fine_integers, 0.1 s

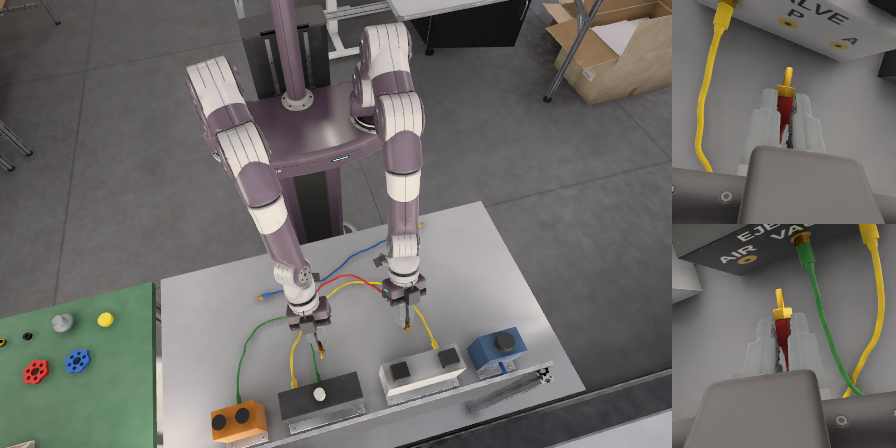R 562 -89 121, 48 9 -87, -13 -98 -17, 12. L 559 129 115, 52 -7 -85, 16 -97 18, 12. Base. Camera 821 -65 1073, -52 8 -85, 23 97 -5
56230,-8903,12100,-29076,2470,-7375,1194,55856,12889,11516,28873,3021,8042,1175,0,0,0

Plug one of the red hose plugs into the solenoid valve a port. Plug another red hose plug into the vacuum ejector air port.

58530,-8949,12116,-28763,1115,-7274,29,58266,11194,11532,28633,1516,7942,2,-20,4,-1
